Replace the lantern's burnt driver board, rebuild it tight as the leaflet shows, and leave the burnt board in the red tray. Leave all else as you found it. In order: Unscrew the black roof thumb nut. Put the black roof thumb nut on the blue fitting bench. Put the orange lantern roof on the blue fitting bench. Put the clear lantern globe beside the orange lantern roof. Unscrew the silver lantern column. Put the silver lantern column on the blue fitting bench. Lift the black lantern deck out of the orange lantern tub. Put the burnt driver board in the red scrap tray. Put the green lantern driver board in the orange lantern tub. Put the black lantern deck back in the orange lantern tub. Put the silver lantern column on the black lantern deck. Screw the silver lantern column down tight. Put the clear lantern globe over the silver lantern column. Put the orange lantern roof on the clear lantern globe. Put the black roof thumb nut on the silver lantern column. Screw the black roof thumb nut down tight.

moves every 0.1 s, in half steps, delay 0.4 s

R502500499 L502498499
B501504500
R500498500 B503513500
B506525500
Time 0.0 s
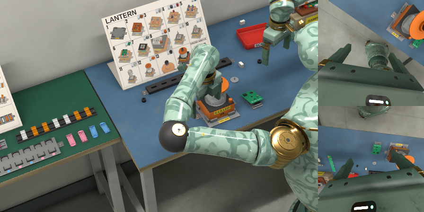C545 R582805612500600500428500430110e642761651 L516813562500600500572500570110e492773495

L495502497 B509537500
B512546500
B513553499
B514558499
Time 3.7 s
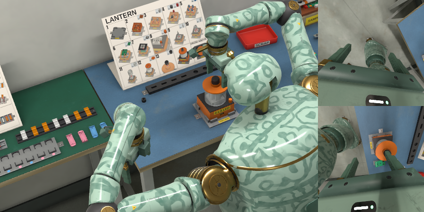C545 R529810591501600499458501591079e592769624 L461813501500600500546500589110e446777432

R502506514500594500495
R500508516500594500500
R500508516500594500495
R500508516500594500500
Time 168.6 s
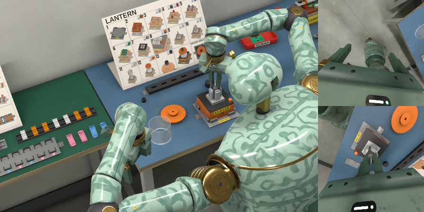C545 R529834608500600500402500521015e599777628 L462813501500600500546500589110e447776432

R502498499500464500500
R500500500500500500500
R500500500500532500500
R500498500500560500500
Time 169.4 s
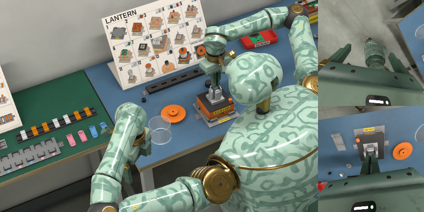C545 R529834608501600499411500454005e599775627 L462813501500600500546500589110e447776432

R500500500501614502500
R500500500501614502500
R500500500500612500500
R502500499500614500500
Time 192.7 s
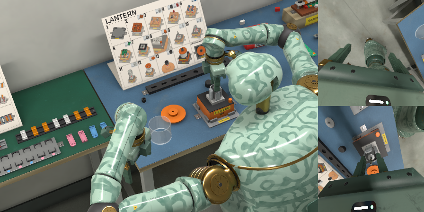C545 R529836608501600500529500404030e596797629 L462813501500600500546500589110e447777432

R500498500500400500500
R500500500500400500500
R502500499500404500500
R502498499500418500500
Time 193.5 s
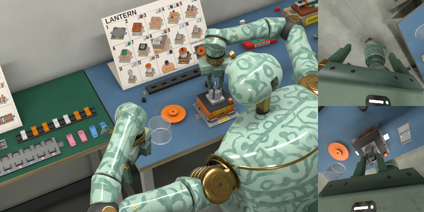C545 R529836608501600500598499522030e598789629 L462813501500600500546500589110e447777432

R500500500500554500500
R500498500500578500500
R500498500500594500490
R500500500501600502500
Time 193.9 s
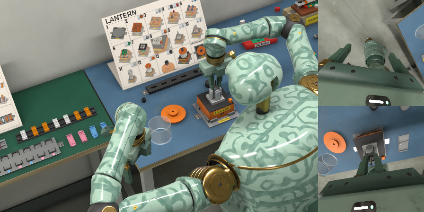C545 R529836608501600500594499533019e598788629 L462813501500600500546500589110e447777432

R499500498501602502500
R499500498500600500500
R500500500500600500500
R500500500500602500500
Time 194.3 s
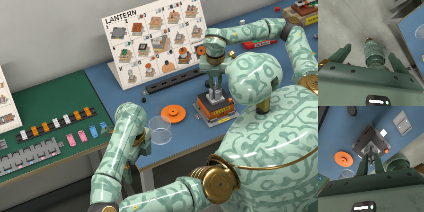C545 R529836608501600500595499468019e597791629 L462813501500600500546500589110e447777432

R500500500500600500500
R500500500500586500500
R500500500500564500500
R500500500500536500500
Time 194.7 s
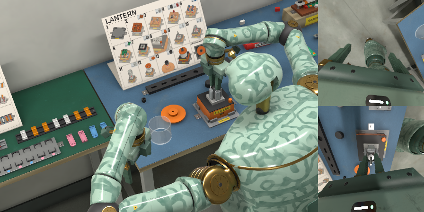C545 R529836608501600500546499411019e596796629 L462813501500600500546500589110e447777432

hold
hold
R500500500500496500512
R500500500500488500500
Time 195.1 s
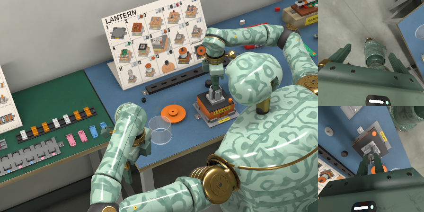C545 R529836608501600499499499400018e596799629 L462813501500600500546500589110e447777432

R502500499500470500500
R503498500500450500500
R502498499500428500500
R502498499500416500500
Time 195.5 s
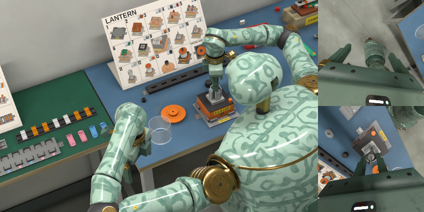C545 R529836608501600499501499400030e595799629 L462813501500600500546500589110e447777432

R500500500500422500500
R500500500500440500481
hold
R502498499500502500500
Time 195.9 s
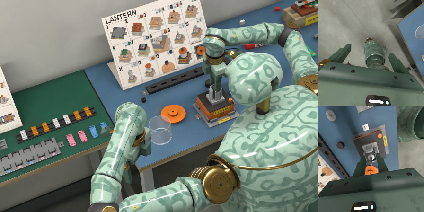C545 R529836608501600500543499410030e596796629 L462813501500600500546500589110e447777432

R502498499501528502500
R500498500501550502500
R500498500500574500500
R500498500500588500490
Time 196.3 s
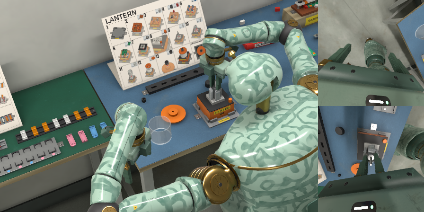C545 R529836608501600500571499430018e597794629 L462813501500600500546500589110e447777432

R500498500500580500500
R500498500500562500500
R500498500501534502500
R500498500501512502500
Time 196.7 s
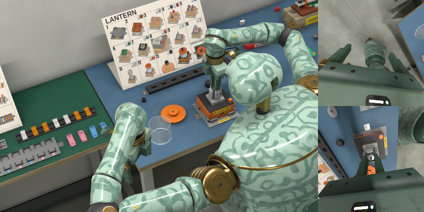C545 R529836608501600500527499404019e596797629 L462813501500600500546500589110e447777432

hold
hold
R500498500500502500512
hold
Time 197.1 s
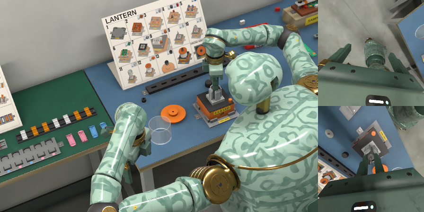C545 R529836608501600500499500400019e596799629 L462813501500600500546500589110e447777432

hold
R502484499
R502462499
R502444499
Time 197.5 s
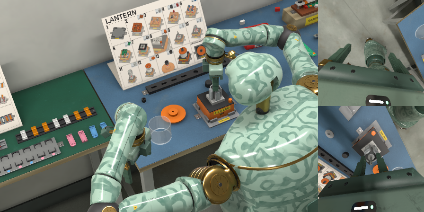C545 R529836608501600500498500400030e596799629 L462813501500600500546500589110e447777432

R500436497500498500510
R489442491500486500500
R473456484500470500521
R453480470499446498500
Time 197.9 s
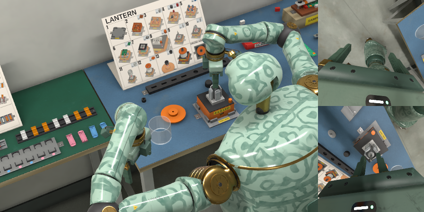C545 R529830608501600500498500400030e595796629 L462813501500600500546500589110e447777432

R432506458500424500514
R421524452500412500500
R417532450500408500507
R414540447500406503500
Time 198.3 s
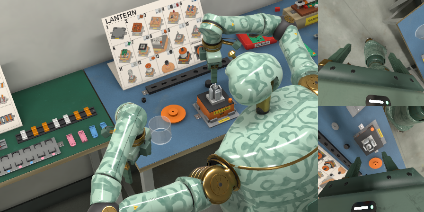C545 R524819606501600500515500401062e591788629 L462813501500600500546500589110e447777432

R414546447500404503506
R413548448500404503500
R413548448500404503508
R416550449500406503500
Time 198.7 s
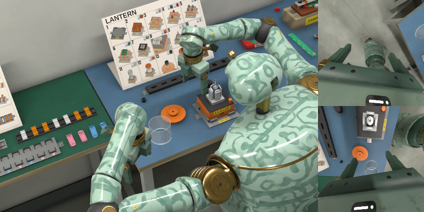C545 R507825595502600500573499431083e574785624 L462813501500600500546500589110e447776433

R420552450500412503500
R437550462500432503500
R462544477500458503500
R482530489500478503500
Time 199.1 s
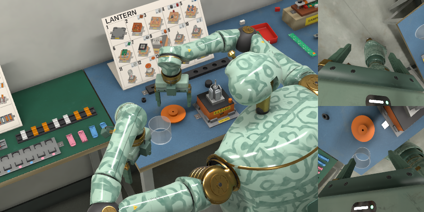C545 R486837583501600500600499506097e552787611 L462813501500600500546500589110e447776433

R495512497
hold
hold
R500522500
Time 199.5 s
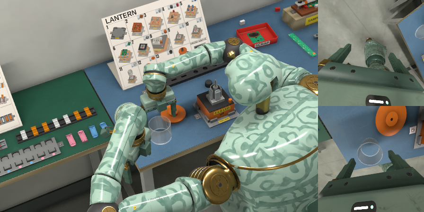C545 R476846577501600500591499542097e544790604 L462813501500600500546500589110e447777433

R500542500
R501548502
R503544500e500534500
R502526499e499524498
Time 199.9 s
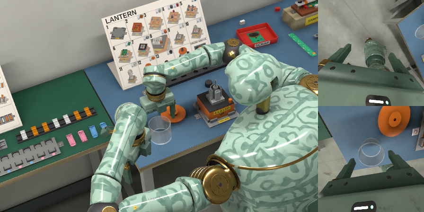C545 R476848577500600500591500542097e544792604 L462813501500600500546500589110e447777432

R502506499500500500482
hold
hold
hold
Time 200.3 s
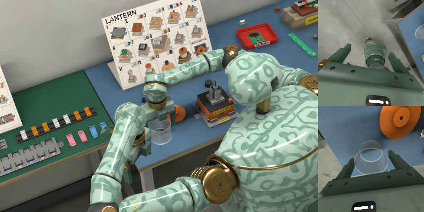C545 R476857577501600500591500542097e544797604 L462813501500600500546500589110e447776432

R500494500
R500476500500500500496
R502452499
R506430500
R515418505
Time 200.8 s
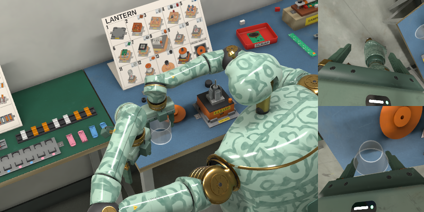C545 R476857577501600500591500542082e544798604 L462813501500600500546500589110e447776432

R538420520
R563426536
R580432547
R590436552
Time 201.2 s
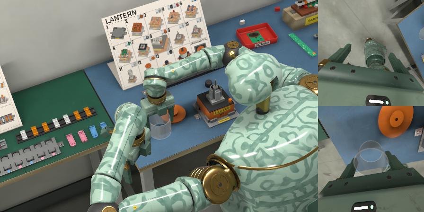C545 R477846577500600500591500542081e545789605 L462813501500600500546500589110e447776432

R591438553
R593436552
R590438552
R590442552
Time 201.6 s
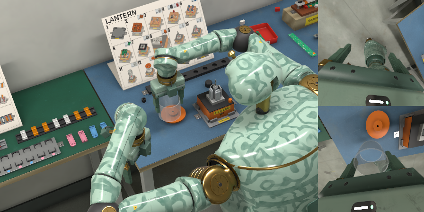C545 R491830586500600500591500542081e560780616 L462813501500600500546500589110e447777432

R584454549
R576468542
R561486534
R546508526502500499500
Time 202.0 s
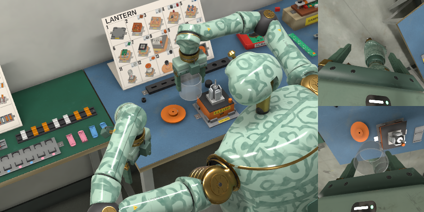C545 R508818596500600500591500542081e575774622 L462813501500600500546500589110e447777432

R531542518
R519572513
R508586506
R504588502
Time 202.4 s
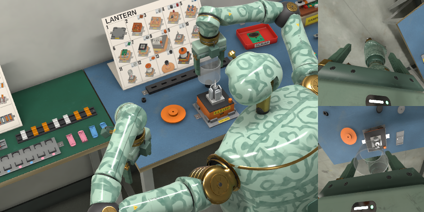C545 R525811606500600500591500542081e595771626 L462813501500600500546500589110e447777432

R502574499
R502552499
R502526499
hold
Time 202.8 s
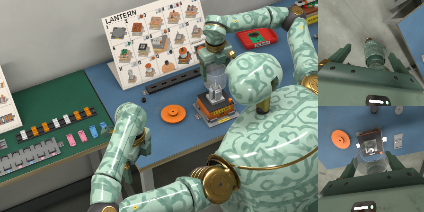C545 R529825608501600500591499542081e598779628 L462813501500600500546500589110e447777432

hold
R500498500
hold
R500500500
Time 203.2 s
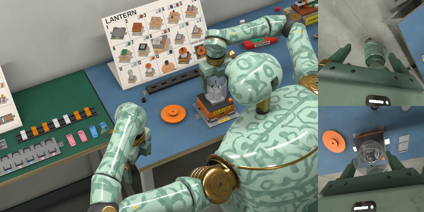C545 R529837608501600500591499542081e598786629 L462813501500600500546500589110e447777432

R500502500
R500506500
R500508500
R500508500
R502508499
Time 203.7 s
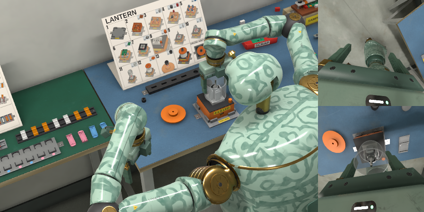C545 R529837608501600500591499542081e598786629 L462813501500600500546500589110e447776432

R502508499
R502508499
R500508500
R500508500
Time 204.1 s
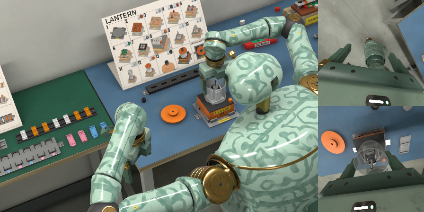C545 R529839608501600500591499542081e598787629 L462813501500600500546500589110e447776432

R502508499
R502508499
R500508500
R502498499
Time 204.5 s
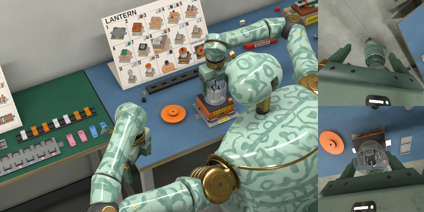C545 R529841608501600500591499542081e598788629 L462813501500600500546500589110e447776432

hold
R500498500
hold
hold
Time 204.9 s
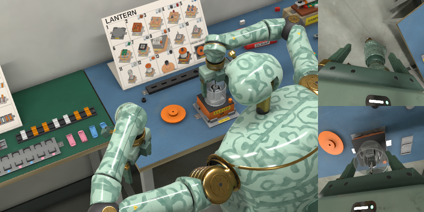C545 R529842608501600500591499542081e598789629 L462813501500600500546500589110e447776432

hold
R500500500
R500500500500500500513
hold
R502500499
hold
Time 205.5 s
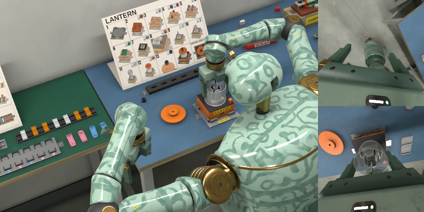C545 R529842608501600500591499542081e598789629 L462813501500600500546500589110e447776432

R502496499
R500476500
R500454500
R502438499
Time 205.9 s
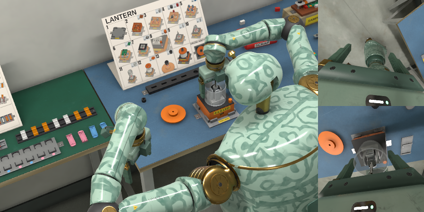C545 R529842608501600500591499542094e598789629 L462813501500600500546500589110e447776432

R502430499
R499428498
R493430498500500500484
R475450495
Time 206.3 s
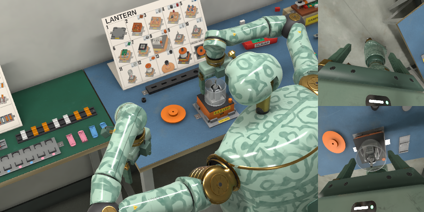C545 R529836608500600500591499542094e598786629 L462813501500600500546500589110e447776432

R451472492500500500466
R423502490
R403526489500500500494
R414534490
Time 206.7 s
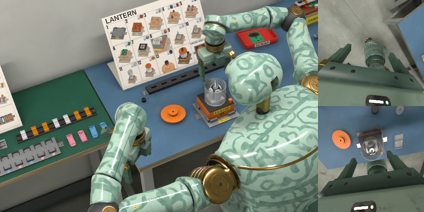C545 R526820608500600500591500542078e595776627 L462813501500600500546500589110e447776432

R435534493
R447544493500500503500
R451556492
R459558496
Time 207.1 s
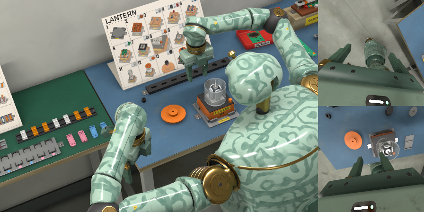C545 R508823606501600500591499542048e578777624 L461814501500600500546500589110e447776433

R469556498
R470562496
R469570495
R470566496
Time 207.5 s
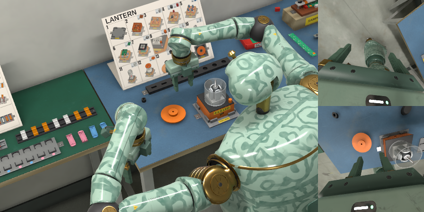C545 R498833604501600500591499542048e570781621 L462813501500600500546500589110e447776432

R477562498
R486558499
R493550498500500503500
R497528500
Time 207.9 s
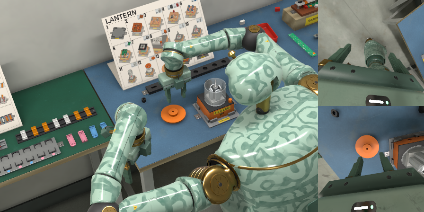C545 R491847604501600500591499542048e563789619 L462813501500600500546500589110e447776432

R500508500
hold
hold
R502514499
